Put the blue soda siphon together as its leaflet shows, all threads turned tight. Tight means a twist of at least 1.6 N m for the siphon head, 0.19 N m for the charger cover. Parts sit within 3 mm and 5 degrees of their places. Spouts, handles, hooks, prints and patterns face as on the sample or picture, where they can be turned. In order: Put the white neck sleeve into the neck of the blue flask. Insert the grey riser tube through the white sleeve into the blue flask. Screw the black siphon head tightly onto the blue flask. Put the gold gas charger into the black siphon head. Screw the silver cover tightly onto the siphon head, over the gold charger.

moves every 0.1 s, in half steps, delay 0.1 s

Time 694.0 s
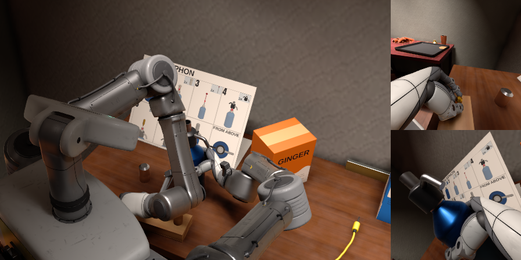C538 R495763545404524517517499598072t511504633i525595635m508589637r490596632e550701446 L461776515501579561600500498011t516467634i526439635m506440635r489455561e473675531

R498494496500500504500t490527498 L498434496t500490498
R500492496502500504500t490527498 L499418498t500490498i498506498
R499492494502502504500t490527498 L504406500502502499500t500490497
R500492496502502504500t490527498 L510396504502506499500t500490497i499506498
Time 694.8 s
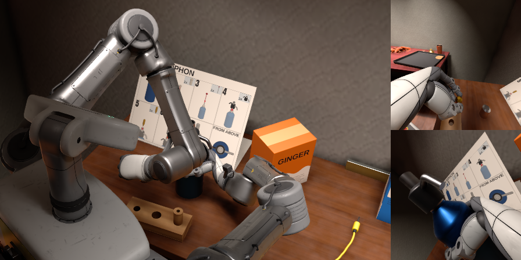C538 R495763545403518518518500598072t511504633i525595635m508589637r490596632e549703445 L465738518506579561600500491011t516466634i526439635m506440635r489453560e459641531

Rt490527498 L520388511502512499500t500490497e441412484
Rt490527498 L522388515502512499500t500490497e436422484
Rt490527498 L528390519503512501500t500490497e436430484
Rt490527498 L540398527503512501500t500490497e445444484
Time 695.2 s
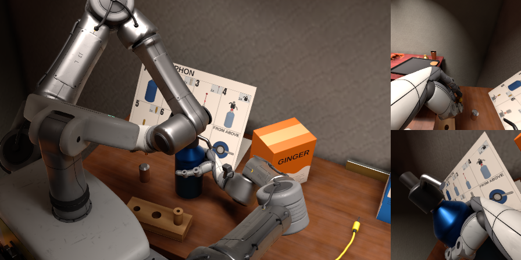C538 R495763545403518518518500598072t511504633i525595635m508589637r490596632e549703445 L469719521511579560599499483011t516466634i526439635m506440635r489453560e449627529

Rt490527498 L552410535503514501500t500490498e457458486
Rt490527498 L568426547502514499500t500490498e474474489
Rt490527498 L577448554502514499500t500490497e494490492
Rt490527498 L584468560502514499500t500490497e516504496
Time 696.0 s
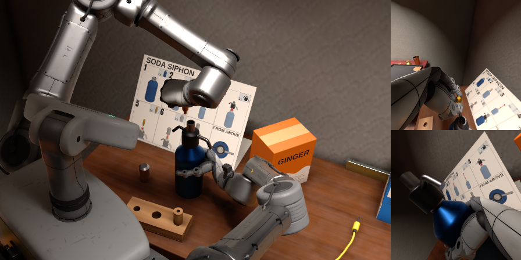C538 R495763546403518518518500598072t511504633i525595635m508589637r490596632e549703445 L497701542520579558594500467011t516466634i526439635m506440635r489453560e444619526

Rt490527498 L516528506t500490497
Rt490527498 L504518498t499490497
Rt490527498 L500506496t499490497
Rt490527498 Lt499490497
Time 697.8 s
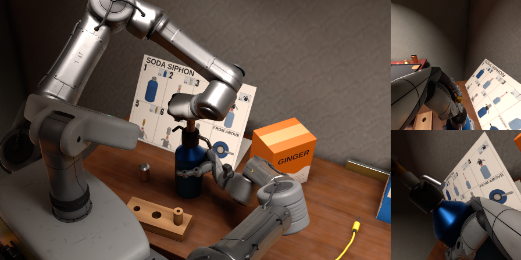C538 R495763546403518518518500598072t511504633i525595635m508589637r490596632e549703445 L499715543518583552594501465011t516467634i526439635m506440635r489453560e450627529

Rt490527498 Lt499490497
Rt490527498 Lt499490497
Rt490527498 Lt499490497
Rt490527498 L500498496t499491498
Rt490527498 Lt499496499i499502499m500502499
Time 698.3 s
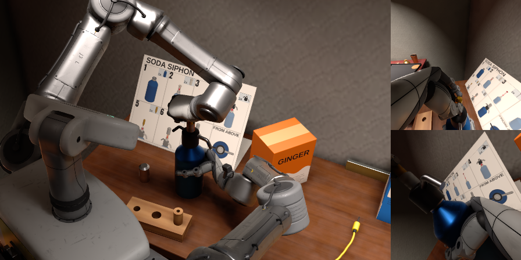C538 R495763545403518518518500598072t511504633i525595635m508589637r490596632e549703445 L499716543519583552594501465011t516467634i526439635m506440635r489453560e450628529

Rt490527498 L499496494t500501500i500499500m500499500
Rt490527498
Rt490527498 L498494496i500499500m500499500
Rt490527498 L498484494t500501500m500499500
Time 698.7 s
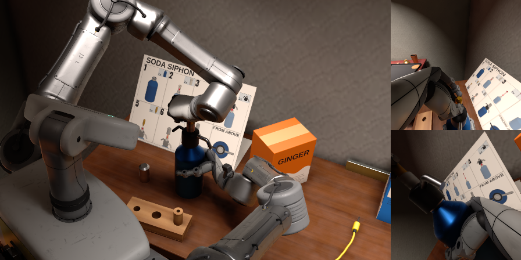C538 R495763545403518518518500598072t511504633i525595635m508589637r490596632e549703445 L499716543519583552594501465014t515468634i526437635m506439635r489453560e450628529

Rt490527498 L498472490t500502500i500498500m500498500
Rt490527498 L495454487500498500500t499505500i500494500m500493500r500501502
Rt490527498 L488440488500496500500t499508500i500489500m500487500r500502505
Rt490527498 L476440495498490501500t498510500i500487500m500486500r500501506e471472493
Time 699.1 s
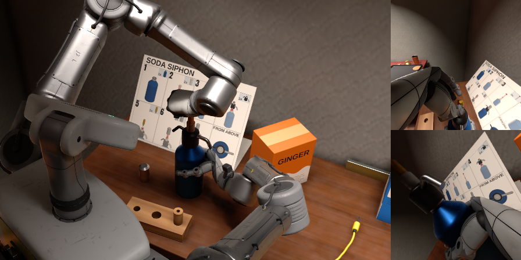C538 R495763545403518518518500598072t511504633i525595635m508589637r490596632e549703445 L498709542518583552594501466022t515472634i526433635m506434635r489454561e448625528

Rt490527498 L460454504494484502500t498511500i500487500m500487500r500501506
Rt490527498 L449472517491476504500t498511500i500488500m500489500r500501505
Rt490527498 L437486527489470505500t498510500i500489500m500489500r500502504
Rt490527498 L435500530487466505500t499506500
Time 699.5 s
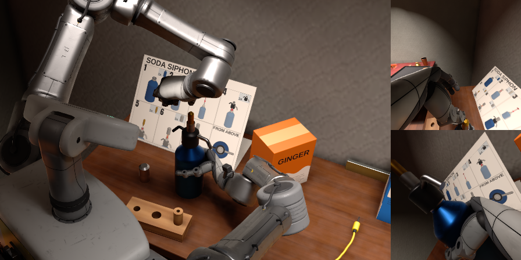C538 R495763545403518518518500598072t511504633i525595635m508589637r490596632e549703445 L488701545508587549598501481056t512487634i526414635m506415635r489456570e437621530

Rt490527498 L436508529486466504500t500502500
Rt490527498 L444516526488466503500t500499500r500500501
Rt490527498 L448522522487466501500t500498500
Rt490527498 L456530519487466499500
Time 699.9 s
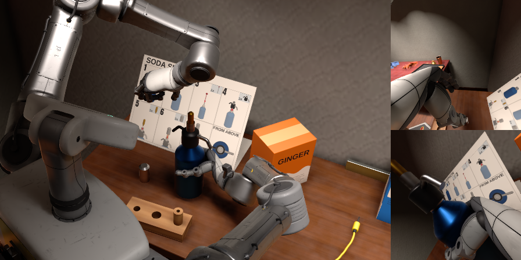C538 R495763545403518518518500598072t511504633i525595635m508589637r490596632e549703445 L475705551496591541600502505061t512488634i526411635m506411635r489457571e428626535

Rt490527498 L460538517487466499500e484532524
Rt490527498 L467544514487466499500e492536523
Rt490527498 L472550512486464497500e494540522
Rt490527498 L478560509487466495500
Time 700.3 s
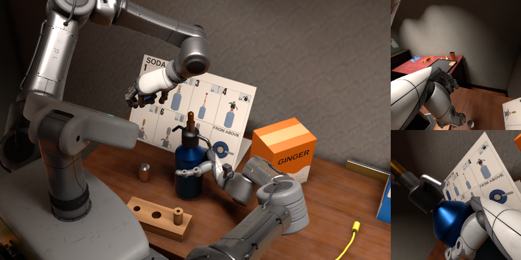C538 R495763545403518518518500598072t511504633i525595635m508589637r490596632e549703445 L469713554489594531596503526060t512487634i526411635m506411635r489457571e425631539

Rt490527498 L483566507487466495500
Rt490527498 L488572503489466494500
Rt490527498 L492576501488466492500
Rt490527498 L494578501489468489500
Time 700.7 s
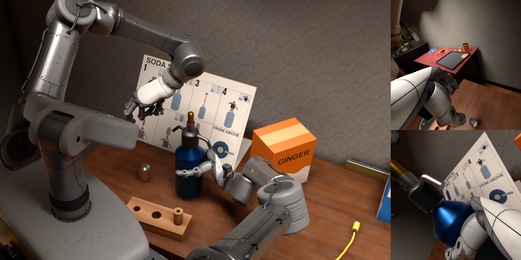C538 R495763545403518518518500598072t511504633i525595635m508589637r490596632e549703445 L465730556486597518586503552060t512487634i526411635m506411635r489457571e423643545

Rt490527498 L494580501489466489500
Rt490527498 L496580500491466489500
Rt490527498 L496580500490466487500e494556518
Rt490527498 L493580499492468486500
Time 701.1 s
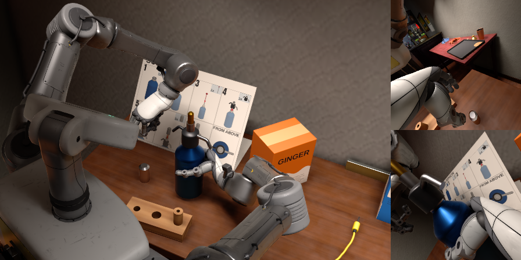C538 R495763546403518518518500598072t511504633i525595635m508589637r490596632e549703445 L465747556490599507571502571060t512487634i526411635m506411635r489457571e421655549

Rt490527498 L493580499492468486500
Rt490527498 L495582498492470486500
Rt490527498 L496584500495474487500
Rt490527498 L495570498498482490500
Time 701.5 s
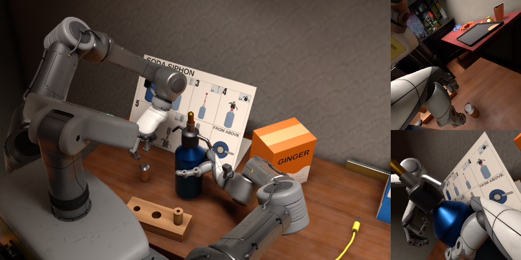C538 R495763545403518518518500598072t511504633i525595635m508589637r490596632e549703445 L464765557497600500554501584060t512487634i526411635m506411635r489457571e418666552

Rt490527498 L498550494
Rt490527498 L500526496
Rt490527498
Rt490527498 L500498496
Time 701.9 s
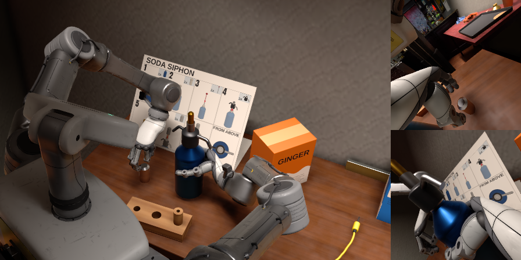C538 R495763545403518518518500598072t511504633i525595635m508589637r490596632e549703445 L464772557500600500551500586060t512487634i526411635m506411635r489457571e417671552

Rt490527498
Rt490527498 L498498496i500501500
Rt490527498 L498512496500498500500t501496500i500504500m500504500
Rt490527498 L499534494t501495500i500505500m500505500
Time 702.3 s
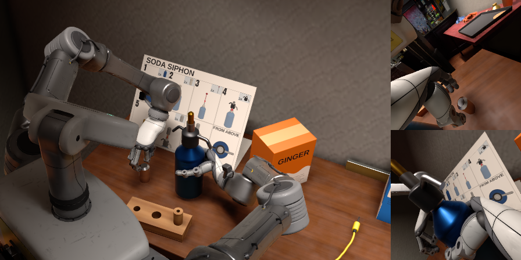C538 R495763545403518518518500598072t511504633i525595635m508589637r490596632e549703445 L464773557500600500551500586058t512487634i526413635m506412635r489457571e417672552

Rt490527498 L499550494t501495500i500505500m500505500
Rt490527498 L498552496501500497500t501496500i500505500m500505500e520536500
Rt490527498 L498540496t501496500i500505500m501505500
Rt490527498 L498524496t501496500i500505500m501505500
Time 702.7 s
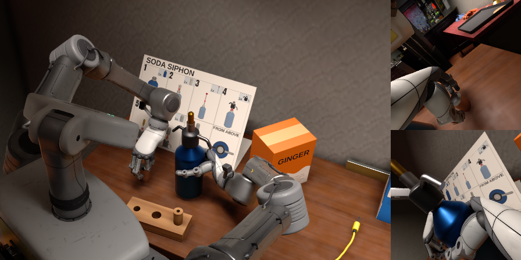C538 R495763546403518518518500598072t511504633i525595635m508589637r490596632e549703445 L464783556501600500550500586045t513481634i526419635m507419635r489457571e420678552

Rt490527498 L498510496t501496500i500505500m500505500
Rt490527498 Lt501496500i500505500m500505500
Rt490527498 Lt501496500i500505500m500505500
Rt490527498 L500496496t501496500i500505500m500505500
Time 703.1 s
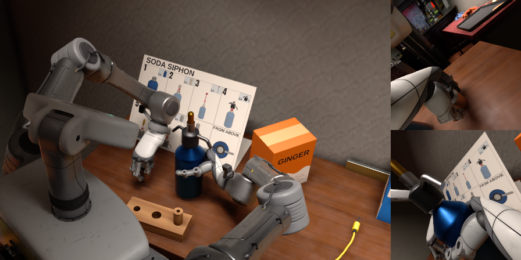C538 R495763545403518518518500598072t511504633i525595635m508589637r490596632e549703445 L464785556501600500550500586035t514476634i526425635m507425635r489457571e420679552

Rt490527498 Lt501496500i500505500m500505500
Rt490527498 Lt500501500i500506500m500501500
Rt490527498 Lt500495499i499502499m500502499
Rt490527498 Lt501487497i499504498m500505498r500500497
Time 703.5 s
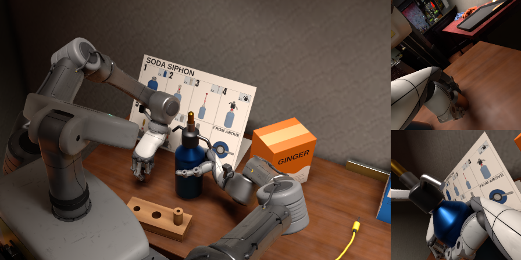C538 R495763545403518518518500598072t511504633i525595635m508589637r490596632e549703445 L464785556501600500550500586030t514476634i526430636m507428636r489457571e420679552

Rt490527498 Lt502481496i499506498m499507498
Rt490527498 Lt501486497m499506498r500500497
Rt490527498 Lt501486497i499508498m500507497r500500497
Rt490527498 L498486496t501486497i498508498m500508497r500500497
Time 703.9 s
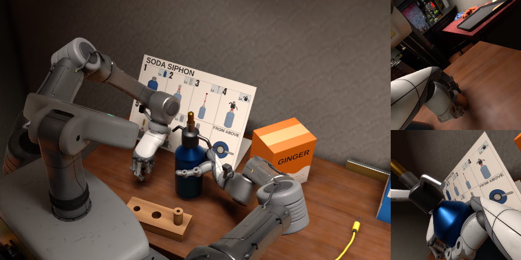C538 R495763545403518518518500598072t511504633i525595635m508589637r490596632e549703445 L464785556501600500550500586027t515473634i526429635m506428635r489457567e420679552

Rt490527498 L498472496t501486497r500500497
Rt490527498 L500448496500496500500t501485497r500499497
Rt490527498 L500428496501490502500t501484496i499509498r500499497
Rt490527498 L502412495501480502500t501482495m500509497r500499497
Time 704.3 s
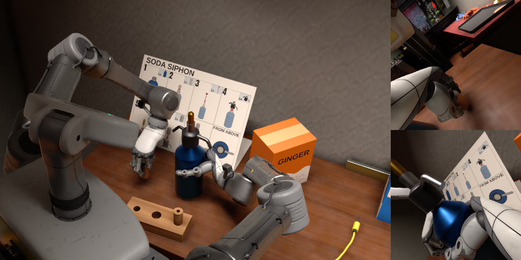C538 R495763546403518518518500598072t511504633i525595635m508589637r490596632e549703445 L464778556501600500549500587027t515473634i526429635m506429635r489456564e419676552

Rt490527498 L502406495500470500500t501480495i499510497
Rt490527498 L502406495500464500500t501481495r500499498e463456494
Rt490527498 L501410497500462500500t501481495e462458492
Rt490527498 L503412497498462501500t501481494r500498499e464464492
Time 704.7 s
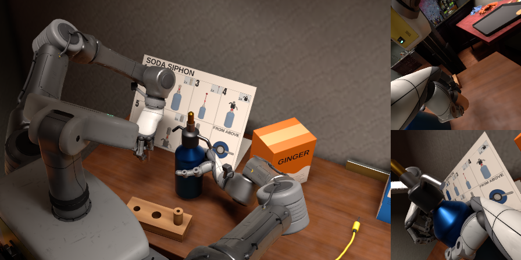C538 R495763545403518518518500598072t511504633i525595635m508589637r490596632e549703445 L464758556500600501526499597027t515472634i526430635m507429635r489455561e408663551

Rt490527498 L502412495498462501500t501481495e463464490
Rt490527498 L502412495500462500500t501481495
Rt490527498 L502412495500462500500t501481495
Rt490527498 L504412494500462500500t501481495
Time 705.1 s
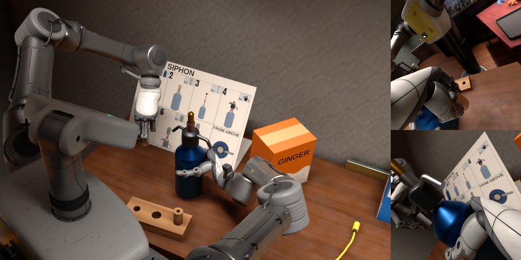C538 R495763545403518518518500598072t511504633i525595635m508589637r490596632e549703445 L465740556500600501499499600027t515472634i526430635m507429635r489453560e398655548

Rt490527498 L504412494498462501500t501481495
Rt490527498 L504412494500462500500t501481495
Rt490527498 L502412495500464500500t500481495
Rt490527498 L504414494499464498500t500481495i498510497e471470482
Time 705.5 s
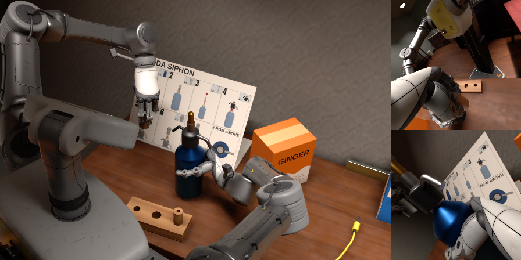C538 R495763545403518518518500598072t511504633i525595635m508589637r490596632e549703445 L466723556500600501473499596027t515472634i526430635m507429635r489453560e389649544

Rt490527498 L508416492499462498500t500481495e476474484
Rt490527498 L513422490500462500500t500481495
Rt490527498 L519430490500462500500t500481495
Rt490527498 L527440486500464500500t500481495
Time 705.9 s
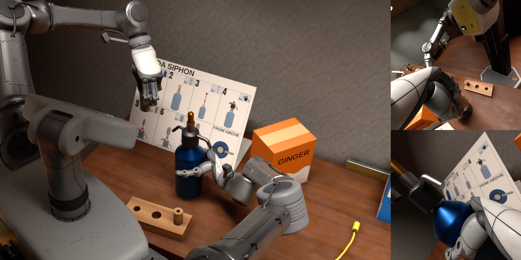C538 R495763545403518518518500598072t511504633i525595635m508589637r490596632e549703445 L468707555500600500448500585027t515472634i526430635m507429635r489453560e383644541

Rt490527498 L534446483500464500500t500481495
Rt490527498 L540452483500462500500t500481495
Rt490527498 L546460480500462500500t500481495
Rt490527498 L555468476500462500500t500481495
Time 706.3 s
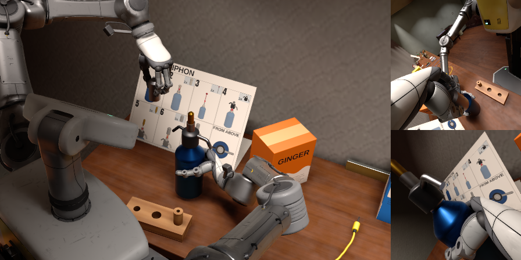C538 R495763545403518518518500598072t511504633i525595635m508589637r490596632e549703445 L475699553499600500429499571027t515472634i526430635m507429635r489453560e382642539

Rt490527498 L561476474501462497500t500481495
Rt490527498 L568484471501462497500t500481495e530478500
Rt490527498 L573492471502464499500t500481495e542474502
Rt490527498 L571504472500470500500t500481495e549478503
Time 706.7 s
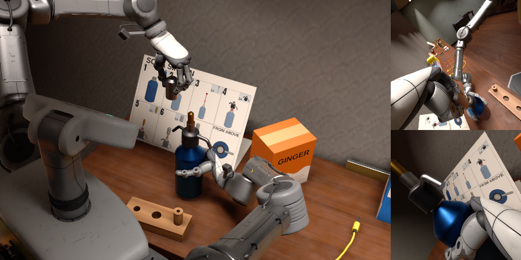C538 R495763545403518518518500598072t511504633i525595635m508589637r490596632e549703445 L488695548499600500413499549027t515472634i526430635m507429635r489453560e385638539

Rt490527498 L564516473499476498500t500481495
Rt490527498 L544526481501484497500t500481495
Rt490527498 L523532488502492499500t500481495
Rt490527498 L506526493502496499500t500481495
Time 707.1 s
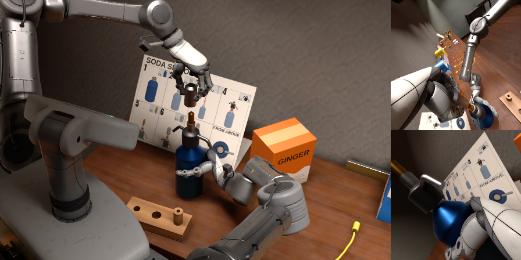C538 R495763545403518518518500598072t511504633i525595635m508589637r490596632e549703445 L500700544499600500406499535027t515472634i526430635m507429635r489453560e395635540

Rt490527498 Lt500481495
Rt490527498 Lt499481495
Rt490527498 Lt499481495
Rt490527498 Lt499481495
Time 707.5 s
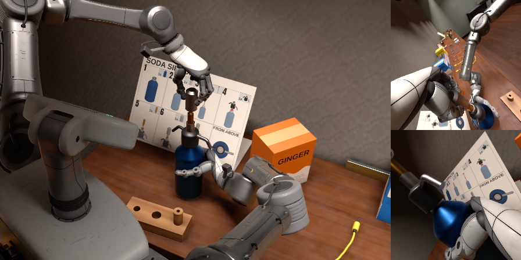C538 R495763545403518518518500598072t511504633i525595635m508589637r490596632e549703445 L500701544500600500406500534027t515472634i526430635m507429635r489453560e395635540

Rt490527498 Lt499481495
Rt490527498 L498498494t499481495
Rt490527498 L497504493501500497500t499481495
Rt490527498 L496510491503500497500t499481495
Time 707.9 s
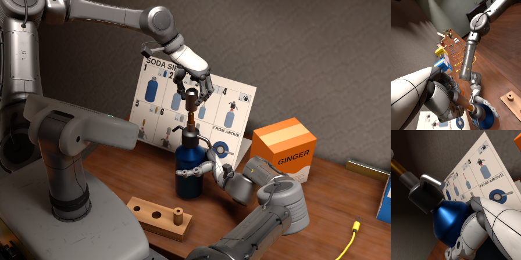C538 R495763545403518518518500598072t511504633i525595635m508589637r490596632e549703445 L500702544500600500406500535027t515472634i526430635m507429635r489453560e394635540

Rt490527498 L497516493t499481495
Rt490527498 L498524494t499481495
Rt490527498 L500536496t499481495
Rt490527498 L500544496t499481495
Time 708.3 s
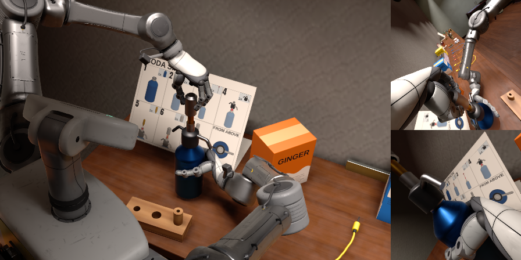C538 R495763545403518518518500598072t511504633i525595635m508589637r490596632e549703445 L500707544501600501406501534027t515472634i526430635m507429635r489453560e394637541

Rt490527498 L498548496t499481495
Rt490527498 L498542496t499481495
Rt490527498 L498528496t499481495
Rt490527498 L499514494502508499500t499481495
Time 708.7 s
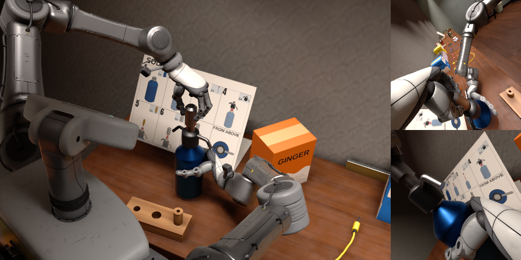C538 R495763546403518518518500598072t511504633i525595635m508589637r490596632e549703445 L500716544501600501406501535027t515472634i526430635m507429635r489453560e395640543

Rt490527498 L499504494502530499500t499481495
Rt490527498 L498502494500558500500t499481495
Rt490527498 L497502497500586500500t499481495
Rt490527498 L497502499500606500500t499481495e584536523
